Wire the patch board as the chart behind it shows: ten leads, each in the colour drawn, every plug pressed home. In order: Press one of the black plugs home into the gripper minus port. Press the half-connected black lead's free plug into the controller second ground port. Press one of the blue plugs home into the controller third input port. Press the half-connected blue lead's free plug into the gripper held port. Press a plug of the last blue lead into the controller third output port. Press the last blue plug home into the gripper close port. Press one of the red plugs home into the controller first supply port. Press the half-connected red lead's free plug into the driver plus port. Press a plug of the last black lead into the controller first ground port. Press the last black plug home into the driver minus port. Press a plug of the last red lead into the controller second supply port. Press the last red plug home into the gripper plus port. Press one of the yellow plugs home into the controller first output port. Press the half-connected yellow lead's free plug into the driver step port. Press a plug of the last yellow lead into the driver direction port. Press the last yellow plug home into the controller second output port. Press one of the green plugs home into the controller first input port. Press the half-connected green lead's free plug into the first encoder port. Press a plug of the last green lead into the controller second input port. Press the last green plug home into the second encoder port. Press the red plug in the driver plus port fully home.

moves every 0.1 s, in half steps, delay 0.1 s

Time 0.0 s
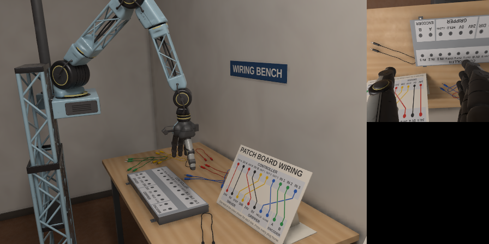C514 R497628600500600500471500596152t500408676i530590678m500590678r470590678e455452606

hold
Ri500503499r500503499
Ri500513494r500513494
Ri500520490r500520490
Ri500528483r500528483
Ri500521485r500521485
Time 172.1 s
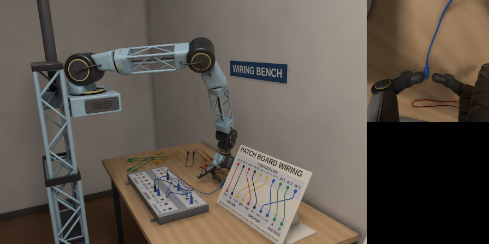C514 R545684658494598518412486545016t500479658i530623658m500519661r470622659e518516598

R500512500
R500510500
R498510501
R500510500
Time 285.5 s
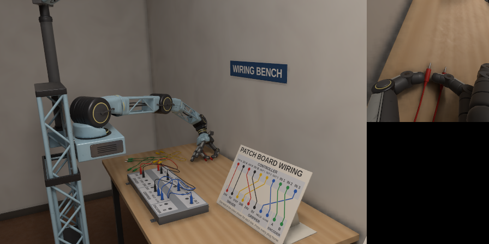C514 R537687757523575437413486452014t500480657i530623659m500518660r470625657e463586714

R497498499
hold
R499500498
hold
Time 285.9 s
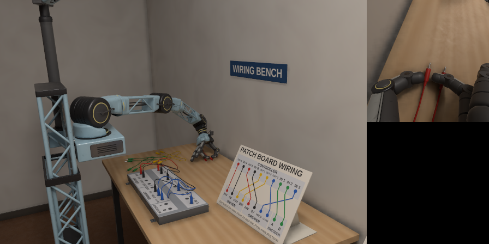C514 R537687757522575437413486452015t500480658i530623659m500518660r470625657e463585714

hold
R500504500t500501500i500502498m500499499
R500508500t500503499i500501499m500495498r500497502
Rt500506497i500498502m500490495r500493506
Rt500509496i500495504m500485492r500492506
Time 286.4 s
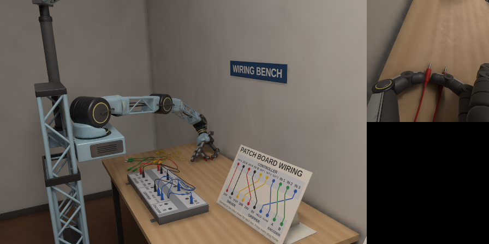C514 R537687757523575437413486452011t500482657i530622660m500516659r470623658e463586714

Rt500510496i500492506m500485492r500492506
R499502498i500492506r500492506
R499496498t500510495i500495504m500485492r500492506
R499486498t500511495i500498501m500484492r500492505
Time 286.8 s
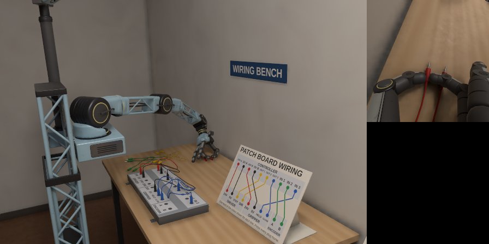C514 R537687757522575437413486452005t500484657i530609670m500513658r470615664e463586714

R502470499t500511494m500484491r500492505
R502456499t500512494m500483490r500492505
R500454500i500496503m500482490r500492505
R498460501i500494504m500482489r500492504
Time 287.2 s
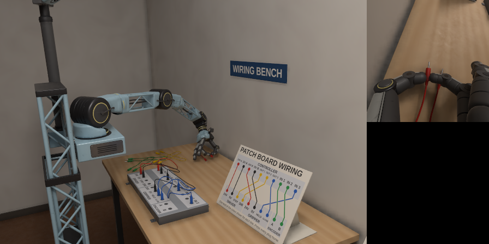C514 R537681757523575437413486452005t500485657i530608670m500513659r470606670e463580715

R500476500500500500500i500496503r500492504
R500490500i500501499r500493504
hold
hold
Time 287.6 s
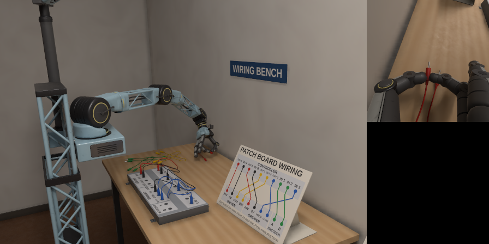C514 R537676757523575438413486452004t500485658i530605672m500513660r470597675e463573715

Ri500498501r500498501
hold
R499494498i500496502m500483489
R499476498t500510494m500484490
R499452498502502499500t500509495i500497501m500485491
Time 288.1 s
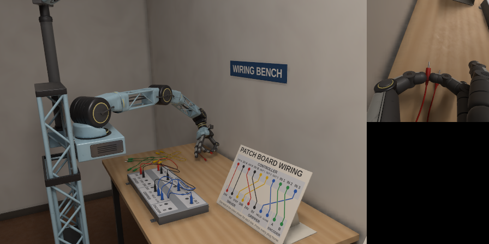C514 R537676757523575437413486452004t500485658i530603673m500513660r470595676e463573715

R498420496503504501500i500497501
R498394494503508503500t500508495i500496502
R494374492505514502500i500495502m500486492
R488372483508522503500
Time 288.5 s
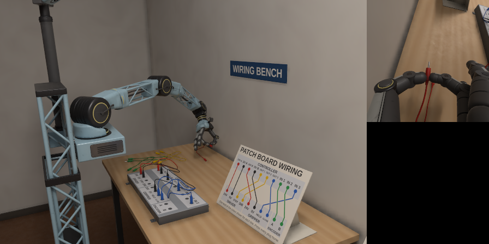C514 R536658756520576438412487455004t500485658i530599675m500513660r470595676e464552713

R480386469515538504500
R473412457522554506500m500487492
R466444447528564503500i500499500
R461468441529570502500
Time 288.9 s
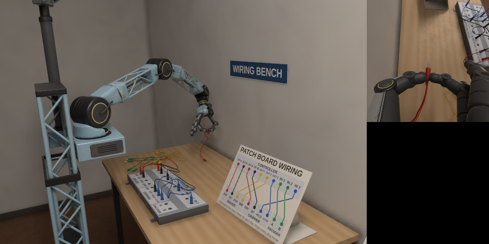C514 R532638751505583444404489476004t500485658i530595676m500513660r470595676e466534705

R456480438530574500500
R459484440531574495500e502382414
R457486440530572489500e484382418
R455488441529570485500e474388420
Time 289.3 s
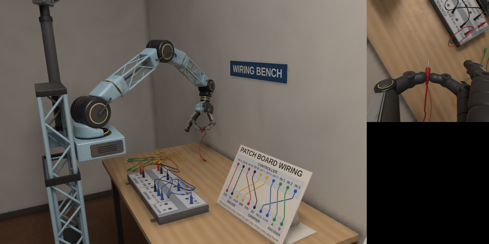C514 R522634739484593466403492524004t500485658i530594676m500513660r470595676e469509688

R454490439526570484500e462394423
R454490439524570481500e448400431
R452492440521570478500e434408444
R450492441517568475500
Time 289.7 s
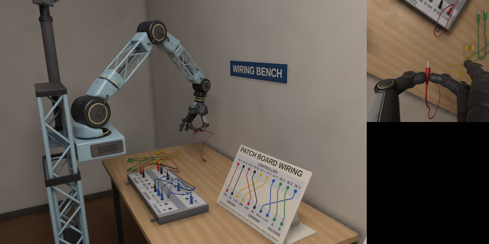C514 R513632727487599493426495567004t500485658i530594676m500513660r470595676e460487673

R455496446513562475500
R460496452509558474500
R465498459505550476500
R468500466502542480500e428476514
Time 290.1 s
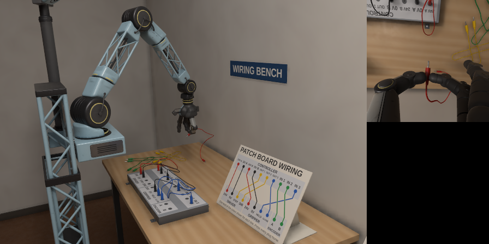C514 R503631716505600506465496593004t500485658i530594676m500513660r470595676e444473668

R471500469500538480500e434486518
R475500472498538481500e432490525
R474500474497534484500e430496535
R475502478495530485500e429504542
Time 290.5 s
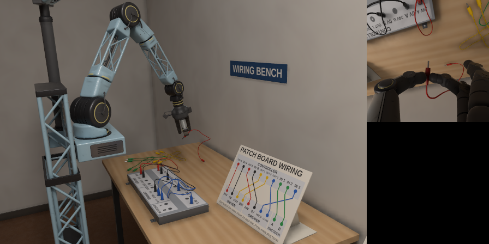C514 R497631709521598504494498600004t500485658i530594676m500513660r470595676e430468671

R480502478494530485500e428510544
R480502478494530485500e427514547
R478502479493532483500e426518550
R477502477493534483500e422522551
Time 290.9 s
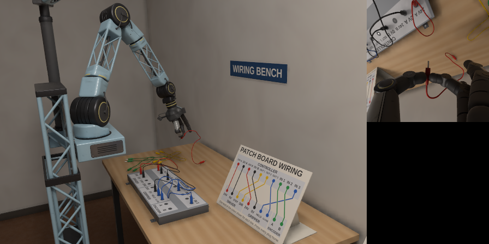C514 R492632704531595494520499598004t500485658i530594676m500513660r470595676e413470681

R476502475491534484500e422528551
R476504475488534483500e428532551
R472506471486542482500e428540555
R467506464482552479500e421554565
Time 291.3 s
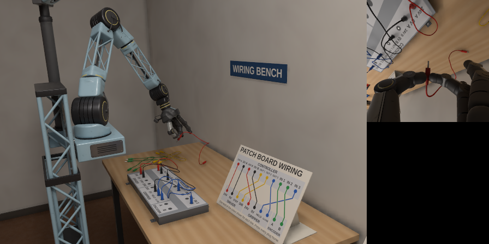C514 R487632699537591482542501591004t500485658i530594676m500513660r470595676e402474688

R460508458477560477500e428566570
R459510455473564479500
R460516452471566482500
R460520452468566486500
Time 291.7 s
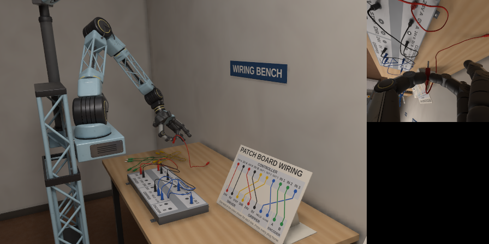C514 R479634690536581454576503565004t500485658i530594676m500513660r470595676e388485701

R459536450467564490500
R461562451470558496500
R469586459476546500500
R479602472486530502500
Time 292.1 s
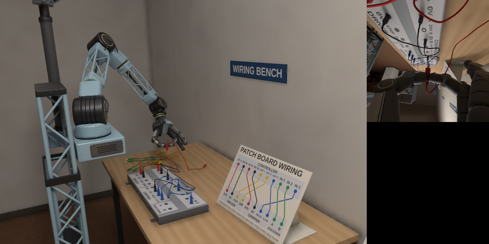C514 R470643678512564424598506520004t500485658i530594676m500513660r470595676e392511720

R487598484492516501500
R493584490
R496562495501502502500
R499538498501502502500e510532513
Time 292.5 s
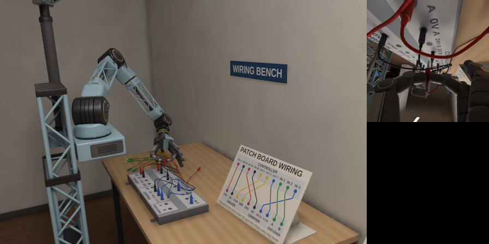C514 R467661675504560420599507510004t500485658i530594676m500513660r470595676e398525727

R500520500
R500508500
hold
hold
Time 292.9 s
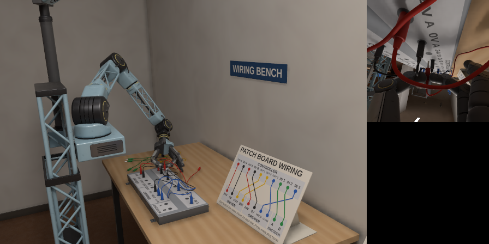C514 R467666675503560420599508509004t500485658i530594676m500513660r470595676e399530729

hold
R500500500
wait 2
R499502498502500499500
R499504498505500496500
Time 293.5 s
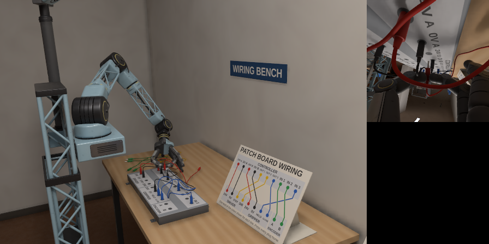C514 R467666675503560420599507509004t500485658i530594676m500513660r470595676e399530728

R497506499505500496500
R497506497505500496500
R497508497505500496500
R497508497505500496500
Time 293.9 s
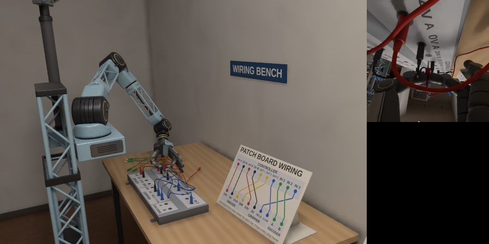C514 R466668674504562422600504509004t500485658i530594676m500513660r470595676e398530728

R497508499
R500508500501500497500
R502508499
R500508500
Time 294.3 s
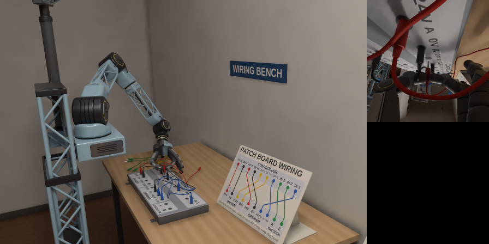C514 R466669674506563423600502509004t500485658i530594676m500513660r470595676e397530729

R500508500
R500508500
R500506500
R500504504
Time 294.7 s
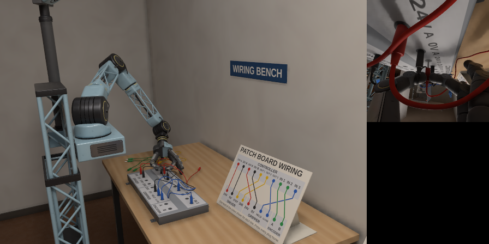C514 R466671674506563423600502509004t500485658i530594676m500513660r470595676e397532729

R501504506
R500506504
R499506503
hold
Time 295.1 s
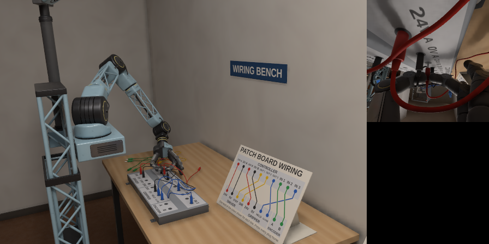C514 R466672675506563423600502509004t500485658i530594676m500513660r470595676e397533729

hold
hold
Rt500510494i500502500m500484491r500501499
R500504500t500516491i500503499m500476485r500503499
R500506500t500518488i500502500m500473481r500502499
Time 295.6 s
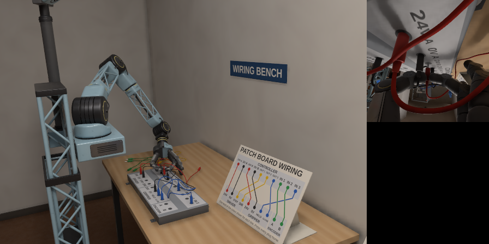C514 R466672676506564423600502509004t500485658i530596676m500513660r470595676e397533730

R500508500i500499500m500472481r500499500
R502510499i500499500r500499500
Rt500513491i500506496m500480487r500507497
R500502500t500503497i500517491m500494496r500517491
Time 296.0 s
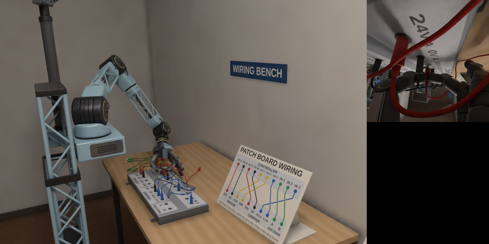C514 R466673676506563423600502509004t500485658i530595676m500512660r470595676e398534730

R499500498t500495500i500523486m500505500r500524485
Rt500494500i500519487m500507500r500520486
R500498496t500494500i500514489m500508501r500514489
R501498493t500495500m500504501
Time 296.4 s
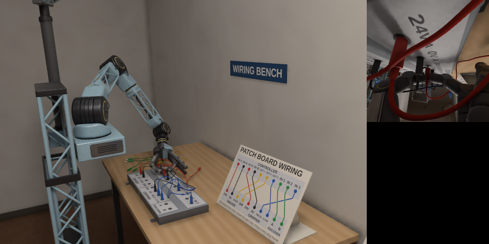C514 R466674675506563423600502509009t500482658i530617663m500515659r470618662e398534730

R502500490m500501500
R503500492t500503500m500498500
R502500495t500506500m500495500
R501502497m500495500
